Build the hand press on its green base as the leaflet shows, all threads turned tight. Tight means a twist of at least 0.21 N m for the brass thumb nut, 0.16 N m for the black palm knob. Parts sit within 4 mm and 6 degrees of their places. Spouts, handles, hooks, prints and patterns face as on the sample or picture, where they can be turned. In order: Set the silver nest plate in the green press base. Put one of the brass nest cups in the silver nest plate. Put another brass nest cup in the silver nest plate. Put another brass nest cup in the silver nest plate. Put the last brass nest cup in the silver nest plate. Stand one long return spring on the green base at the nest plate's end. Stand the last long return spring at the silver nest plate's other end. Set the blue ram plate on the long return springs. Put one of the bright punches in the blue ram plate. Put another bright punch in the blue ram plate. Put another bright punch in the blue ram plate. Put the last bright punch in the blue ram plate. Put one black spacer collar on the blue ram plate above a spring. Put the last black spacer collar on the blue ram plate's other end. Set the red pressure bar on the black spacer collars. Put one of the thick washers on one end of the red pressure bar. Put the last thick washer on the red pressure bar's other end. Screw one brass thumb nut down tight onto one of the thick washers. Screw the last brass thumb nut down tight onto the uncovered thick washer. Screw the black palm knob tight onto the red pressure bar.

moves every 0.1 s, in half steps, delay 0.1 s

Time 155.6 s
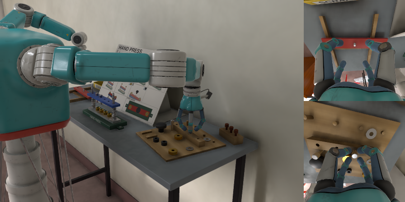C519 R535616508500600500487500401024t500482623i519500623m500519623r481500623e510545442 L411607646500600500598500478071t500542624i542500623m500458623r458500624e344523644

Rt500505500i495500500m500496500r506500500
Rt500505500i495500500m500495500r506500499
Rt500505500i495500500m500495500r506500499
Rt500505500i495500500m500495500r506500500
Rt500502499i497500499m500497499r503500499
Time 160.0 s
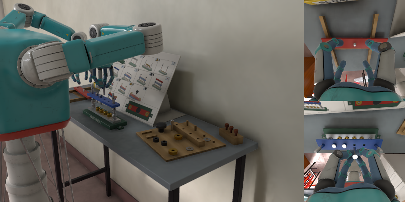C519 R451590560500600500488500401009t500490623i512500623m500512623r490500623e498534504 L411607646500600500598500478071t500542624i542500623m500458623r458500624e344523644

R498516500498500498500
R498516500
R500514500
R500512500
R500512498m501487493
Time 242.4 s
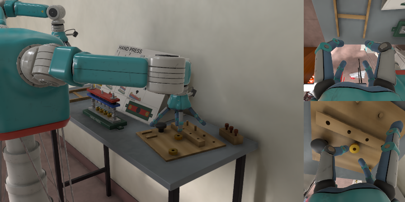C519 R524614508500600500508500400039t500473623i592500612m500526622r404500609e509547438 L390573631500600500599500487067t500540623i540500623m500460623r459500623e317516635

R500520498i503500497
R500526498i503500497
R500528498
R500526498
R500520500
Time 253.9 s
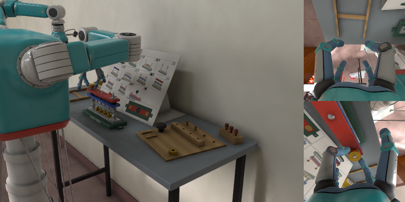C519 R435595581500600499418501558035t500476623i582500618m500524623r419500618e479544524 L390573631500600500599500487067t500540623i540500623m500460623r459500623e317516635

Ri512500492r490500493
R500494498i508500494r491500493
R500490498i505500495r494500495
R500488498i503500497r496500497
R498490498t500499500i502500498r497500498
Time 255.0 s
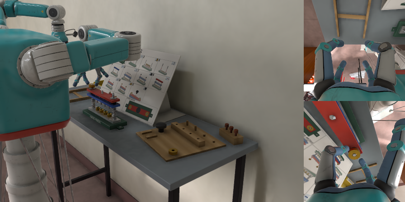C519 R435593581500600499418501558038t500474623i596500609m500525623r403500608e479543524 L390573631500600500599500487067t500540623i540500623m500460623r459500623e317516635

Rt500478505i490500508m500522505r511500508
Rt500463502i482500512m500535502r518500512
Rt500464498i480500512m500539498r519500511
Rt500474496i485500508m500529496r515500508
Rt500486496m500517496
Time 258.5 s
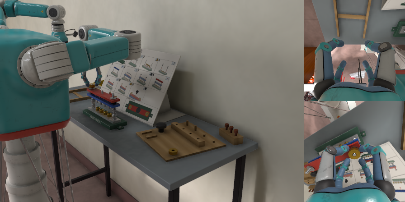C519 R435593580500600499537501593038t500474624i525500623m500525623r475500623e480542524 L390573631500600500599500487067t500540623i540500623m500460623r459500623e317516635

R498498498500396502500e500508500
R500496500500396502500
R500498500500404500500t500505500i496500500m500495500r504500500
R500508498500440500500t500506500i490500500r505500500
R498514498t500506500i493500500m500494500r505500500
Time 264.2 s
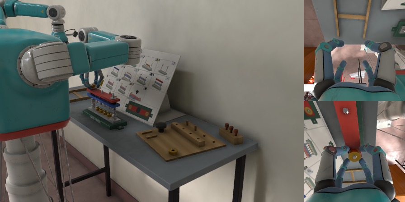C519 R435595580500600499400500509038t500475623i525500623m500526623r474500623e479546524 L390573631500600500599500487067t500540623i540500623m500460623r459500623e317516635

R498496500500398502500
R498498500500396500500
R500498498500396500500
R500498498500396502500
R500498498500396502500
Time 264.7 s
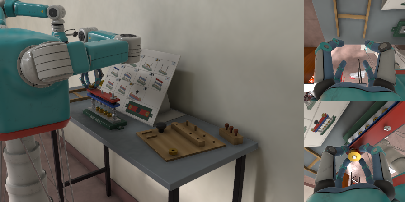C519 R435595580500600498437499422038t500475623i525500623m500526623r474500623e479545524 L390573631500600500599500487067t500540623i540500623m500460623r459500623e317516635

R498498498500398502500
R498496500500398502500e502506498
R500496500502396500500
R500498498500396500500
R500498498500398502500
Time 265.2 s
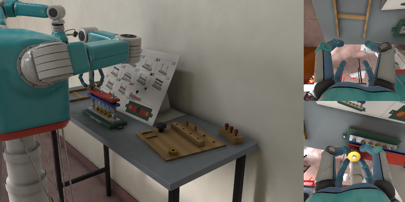C519 R435595580500600499530499405038t500475623i525500623m500526623r474500623e479545524 L390573631500600500599500487067t500540623i540500623m500460623r459500623e317516635

R498498500500398502500
R500498500500396500500
R498496498500396500500
R498496498500396502500
R500498498500398502500
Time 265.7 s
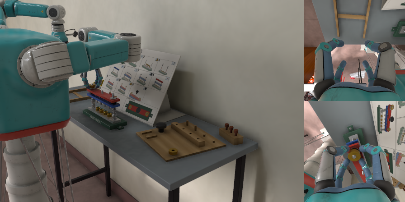C519 R435595580500600499598500482038t500475623i525500623m500526623r474500623e479544524 L390573631500600500599500487067t500540623i540500623m500460623r459500623e317516635

R500498500500398502500
R500496500500396502500
R500496498500396500500
R498498498500396500500
R498498498500398502500
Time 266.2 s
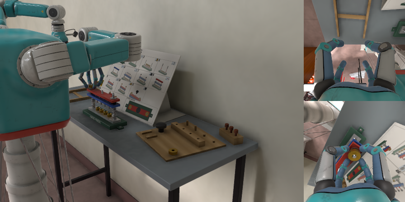C519 R435595580500600499576500564038t500475623i525500623m500526623r474500623e480544524 L390573631500600500599500487067t500540623i540500623m500460623r459500623e317516635

R500498500500398502500
R500498500500396500500
R498498498500396500500
R498498498500398502500
R500496498500398502500e498508502
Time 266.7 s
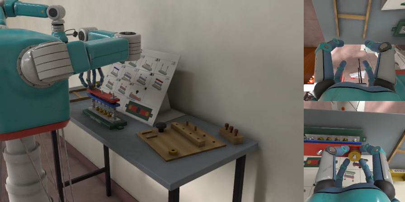C519 R435595581500600499489501599038t500475623i525500623m500526623r474500623e480543524 L390573631500600500599500487067t500540623i540500623m500460623r459500623e317516635

R500498500500404500500t500504500i495500500m500495500r503500501
R498500500500440500500t500505500r510500501
R498500498500478500500t500505500i494500500m500494500r510500500
R500498498t500505500i494500500m500494500r506500500
R500498498500508500500t500501500i494500500m500494500r502500499
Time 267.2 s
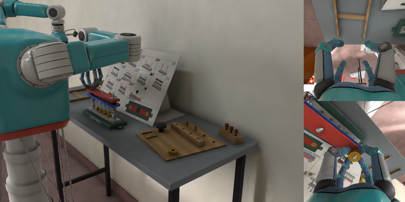C519 R435595581500600499446501584028t500480624i521500624m500521624r480500624e480544524 L390573631500600500599500487067t500540623i540500623m500460623r459500623e317516635

R500498498500546500500t500504498i493500497m500493497r509500496
R500498498500584498500t500510495i485500492m500485492r518500491
R500498498500600498500t500513493i481500489m500481489r522500488
R500496498500602498500t500511495i483500491m500483491r519500490
R500496498500602498500i484500492m500485492r518500491
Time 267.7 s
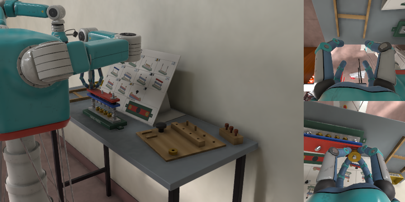C519 R435596580500600499514501599024t500481622i519500623m500519623r482500623e480544524 L390573631500600500599500487067t500540623i540500623m500460623r459500623e317516635

R500496498500604498500i483500491m500483492r519500491
R500496498502604500500i484500492m500484493r518500492e502506500
R500496500502604500500
R500496500500604498500m500484492
R500496500500604498500
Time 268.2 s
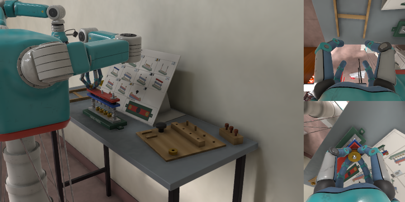C519 R435596580500600499594500534025t500481623i519500623m500519623r482500624e480545524 L390573631500600500599500487067t500540623i540500623m500460623r459500623e317516635

R500496500500602498500t500512495i481500491m500482491r520500490
R500496500500602500500t500513493i479500489m500480489r522500487
R500496500500604498500t500515492i477500487m500478488r524500486e498508500
R500496498502604498500
R500496500502604498500
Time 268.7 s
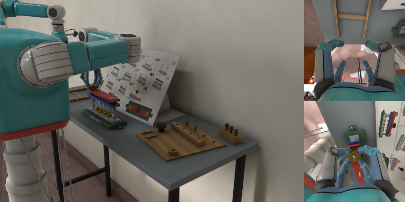C519 R435596580500600499586499449024t500482622i519500623m500519623r482500623e479546524 L390573631500600500599500487067t500540623i540500623m500460623r459500623e317515635

R500496500500604498500
R500494500500604498500
R500494498500604498500
R502494498500602500500
R502494498500602498500
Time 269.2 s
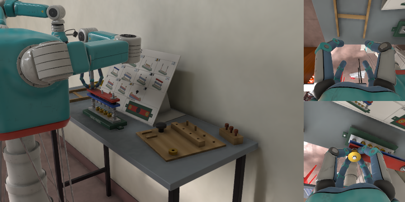C519 R435596581500600499496499400024t500482622i519500623m500519623r482500623e480546524 L390573631500600500599500487067t500540623i540500623m500460623r459500623e317515635

R500494498500604498500e500506500
R500494498500604498500
R502494498500604498500
R500494498500604498500t500513494i480500489m499480489r522500488
R500494498500604498500t500514493i478500488m499478488r524500487
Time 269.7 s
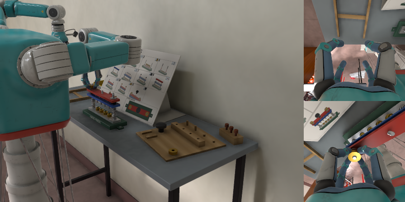C519 R435596581500600499420499441024t500482622i519500623m500519623r482500623e479547524 L390573631500600500599500487067t500540623i540500623m500460623r459500623e317516635

R500494498500604498500m499478488
R500494498500602498500m499478488e498508500
R500494498500602498500m499478488
R500494498500604500500
R500494498500596500500
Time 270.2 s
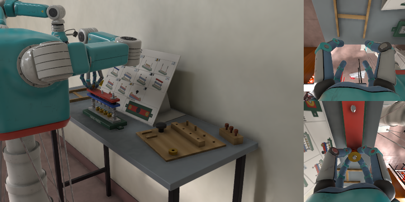C519 R435596581500600499409500542024t500482622i519500623m500519623r482500623e479548524 L390573631500600500599500487067t500540623i540500623m500460623r459500623e317515635

R500494498500560500500t500512494i481500490m499481490r521500489
Rt500513493i479500488m499479488r523500487
Rt500512494i481500490m499481490r521500489
Rt500509496i484500492m499484492r518500491
Rt500507497i488500495m499488495r514500494
Rt500503499i496500498m500496498r505500498
Rt500499500i501500500m500501500r499500500
Rt500498500i502500500m500502500r498500500
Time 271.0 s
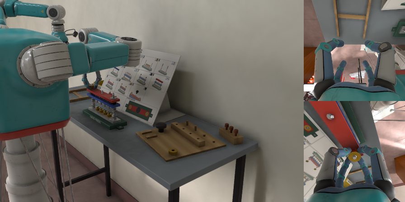C519 R435596581500600499418501557026t500481623i520500623m500520623r481500624e479548524 L390573631500600500599500487067t500540623i540500623m500460623r459500623e317515635

Rt500497500i503500500m500502500r497500500
Rt500496499i504500499m500503499r496500499
Rt500496500m500504500r495500500
Ri503500500m500503500r496500499
R500498498500494500500
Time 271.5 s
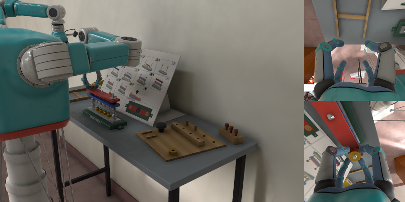C519 R435595581500600499418501557036t500476623i525500623m500525623r475500624e479548524 L390573631500600500599500487067t500540623i540500623m500460623r459500623e317515635

R500498498500458500500
R498498498500418500500t500499500
R498498500500400500500
R498498500500398502500
R500496498500398502500
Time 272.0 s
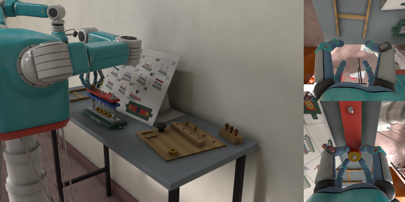C519 R435595581500600499400500500037t500475623i525500623m500525623r474500623e479547524 L390573631500600500599500487067t500540623i540500623m500460623r459500623e317515635

R500496498500396500500
R498498500500396500500
R498498500500396502500
R500498498500398502500
R500498498500398500500e500504500
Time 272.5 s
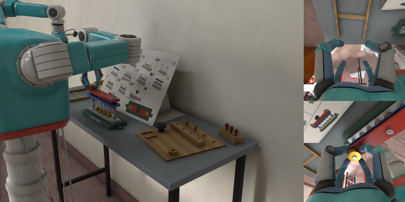C519 R435595581500600499445499417037t500474623i525500623m500525623r474500623e480546524 L390573631500600500599500487067t500540623i540500623m500460623r459500623e317515635

R498496498500396500500
R498496498500396502500
R500496498500398502500
R500498498500398502500
R500498500500396500500
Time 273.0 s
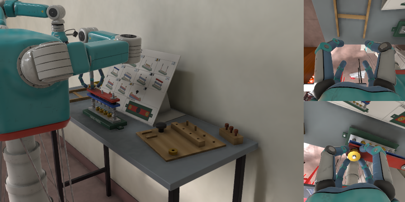C519 R435595580500600499547499412037t500474623i525500623m500525623r474500623e480545524 L390573631500600500599500487067t500540623i540500623m500460623r459500623e317516635

R500498500500396500500
R498498500500398502500
R498498500500398502500
R500496498500396502500
R500496498500396502500
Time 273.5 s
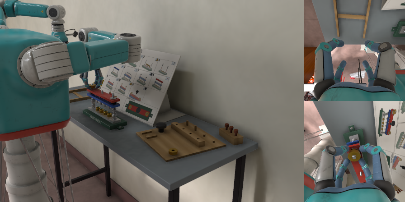C519 R435595581500600499598499481037t500474623i525500623m500525623r474500623e480545524 L390573631500600500599500487067t500540623i540500623m500460623r459500623e317516635

R498498498500398502500
R498498498500398500500
R500496500500396500500
R500496500500396502500
R500498498500398502500
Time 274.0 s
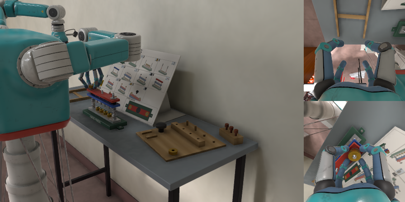C519 R435595581500600499563501578037t500474623i525500623m500525623r474500623e480544524 L390573631500600500599500487067t500540623i540500623m500460623r459500623e317516635

R498498498500398502500
R498498500500396500500
R500498500500396500500
R500498498500398502500
R500498498500404502500t500503500i496500500m500495500r503500500
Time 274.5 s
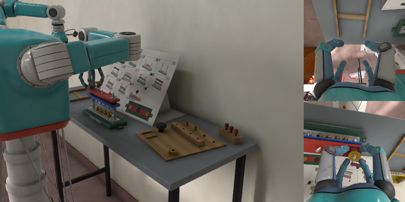C519 R435595581500600499480501598037t500474623i525500623m500525623r474500623e480544524 L390573631500600500599500487067t500540623i540500623m500460623r459500623e317516635

R498498498500440500500t500510500i490500500r510500500
R498500500i495500500m500495500
Rt500504500i495500500m500494500r505500500e500510500
R500498498500506500500i498500500m500496500r501500500
R500498498500544500500t500508496i486500494m500488495r511500495
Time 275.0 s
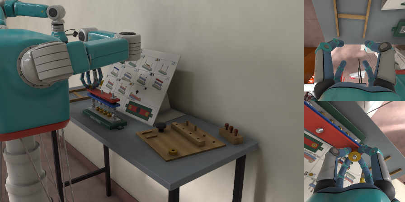C519 R435596580500600499448501585026t500481623i520500624m500520624r480500624e480545524 L390573631500600500599500487067t500540623i540500623m500460623r459500623e317516635

R500498500500584498500t500516492i477500488m500479488r522500488
R500498500500600498500t500518490i474500484m500475485r526500485
R500498500500604498500t500517491i475500485m500477486r523500486
R500498500500604500500i476500486m500478487r523500487
R500496500502604498500r522500487e502506498
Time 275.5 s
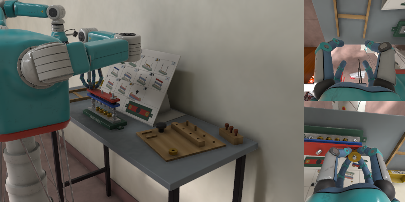C519 R435596580500600498525502597023t500482623i518500623m500518623r482500623e480544524 L390573631500600500599500487067t500540623i540500623m500460623r459500623e317516635

R500496500502604498500
R500496500500604498500
R500496500500604500500
R500496500500604498500
R500496498500604498500
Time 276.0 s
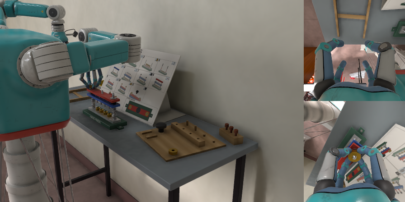C519 R435596581500600499595501532023t500482623i518500623m500518623r482500623e479545524 L390573631500600500599500487067t500540623i540500623m500460623r459500623e317516635

R500496498500604498500
R502496498500604498500e500506500
R502496498500604498500
R502496498500604498500
R502496498500604498500
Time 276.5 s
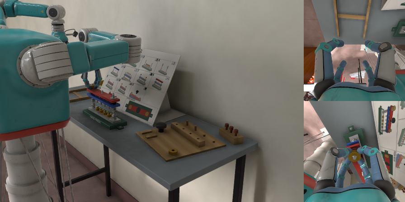C519 R435596581500600499573499431023t500482623i518500623m500518623r482500623e480546524 L390573631500600500599500487067t500540623i540500623m500460623r459500623e317516635

R500496498500604498500
R500496498500606498500
R500496498500604498500i477499487r523499487e502506498
R500496498500604498500
R500496498500604498500i477499487r523499487
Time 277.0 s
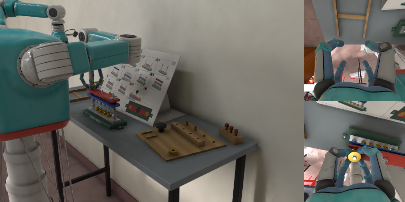C519 R435596581500600499482499402023t500482623i518500623m500519623r482500623e480546524 L390573631500600500599500487067t500540623i540500623m500460623r459500623e317516635

R500496498500604498500i477499487r523499487
R500496498500604498500i477499487r523499487
R500496498500604500500i477499487r523499487e500508500
R500496498500604500500i477499487r523499487
R500496498500602498500i477499487r523499487
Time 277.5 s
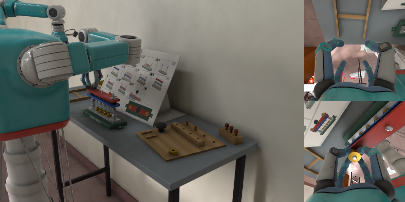C519 R435596581500600499408500461023t500483623i518500623m500519623r482500623e480547524 L390573631500600500599500487067t500540623i540500623m500460623r459500623e317516635

R500496498498588498500i477498487r523498487
R500496498500574500500i477498487r523498487
R500496498500568500500t500516492i477498487r523498487
R500496498500566500500i477498487r523498487
R500496498500566500500i477498487r523498487
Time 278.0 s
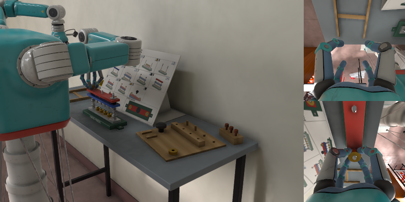C519 R435596581500600499405501531023t500483623i518500623m500519623r482500623e479548524 L390573631500600500599500487067t500540623i540500623m500460623r459500623e317516635

R500494498500562500500i477498487r522498487e500506500
R500496498500540500500t500515492i477498487r522498487
Ri477498487r522498487
Ri477498488r522498488
Ri478498488r522498488
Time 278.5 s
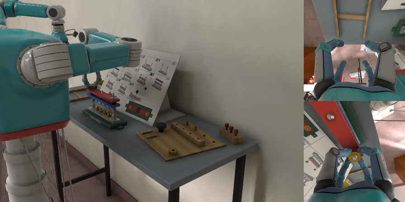C519 R435596580500600499418501557023t500483623i518500623m500519623r482500623e479549524 L390573631500600500599500487067t500540623i540500623m500460623r459500623e317516635

Rt500511494i483499491m500483491r517499491
Rt500504499i494499498m500494498r506499498
Rt500499500i501500500m500501500r499500500
Rt500498500i502500500m500502500r498500500
Rt500497500i503500500m500503500r497500500
R498496500t500496500i504500500m500503500r496500500
Rt500495500i505500500m500504500r495500500
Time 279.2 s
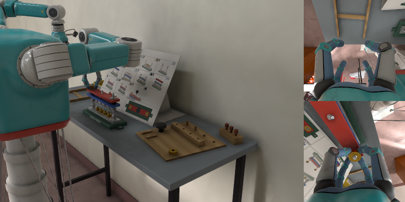C519 R435596581500600499418501558030t500479623i522500623m500523623r478500623e479548524 L390573631500600500599500487067t500540623i540500623m500460623r459500623e317516635

Rt500496500
Rt500497500
hold
R500498498500494500500
R500498498500464500500
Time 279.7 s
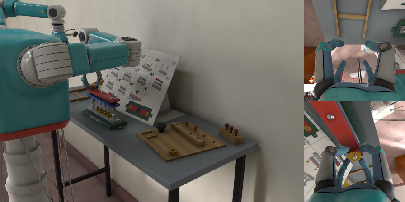C519 R435596581500600499417501556038t500475623i526500623m500526623r475500623e479548524 L390573631500600500599500487067t500540623i540500623m500460623r459500623e317516635

R498498498500434500500
R498498498500420500500
R498498500500416500500
R500496500500414502500
R500496498500414502500
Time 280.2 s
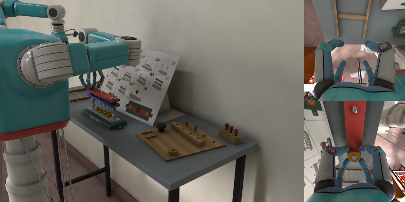C519 R435596581500600498400500495038t500475623i526500623m500526623r475500623e479547524 L390573631500600500599500487067t500540623i540500623m500460623r459500623e317516635

R500498498500416500500
R498498500500422500500t500504500i495500500m500495500r504500500
R498498500500452500500t500505500i494500500m500494500r505500500
R500498498500484500500t500505500r505500500
Rt500505500i494500500m500494500r505500500
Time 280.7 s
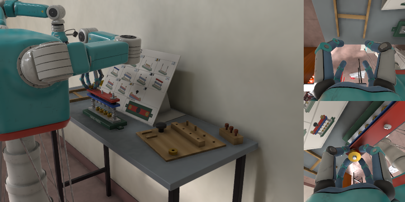C519 R435596581500600498422499438030t500479623i521500624m500522624r478500623e479546524 L390573631500600500599500487067t500540623i540500623m500460623r459500623e317516635

R500498498500504500500t500505500i494500500m500499500r501500500
R498498498500522500500t500505498i492500497m500491496r508500497
R498500498500542500500t500513493i481500489m500479489r520500490
R498500498500552500500t500514492i479500487m500477487r522500488e502510498
R498498500502550500500i480500489
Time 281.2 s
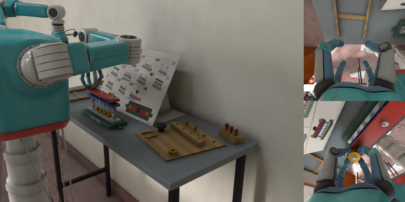C519 R435596580500600498410499456024t500482623i518500623m500519623r480500623e479547524 L390573631500600500599500487067t500540623i540500623m500460623r459500623e317516635

R500496500502530500500t500515492i479500487m500477487r523500487
R500496500500512500500t500518490i474500484m500473484r526500484
Rt500519489i473500482m500471482r528500483
Rr528500482
hold
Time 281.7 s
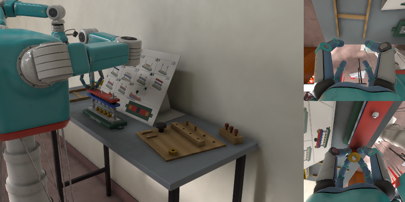C519 R435596580500600499404500473022t500482622i517500622m500518622r481500622e480548524 L390573631500600500599500487067t500540623i540500623m500460623r459500623e317516635

hold
R500496500500520500500
R500496500500540498500
R500496500500548498500
R500496500500546500500
R500496500500530500500t500519488i472500481
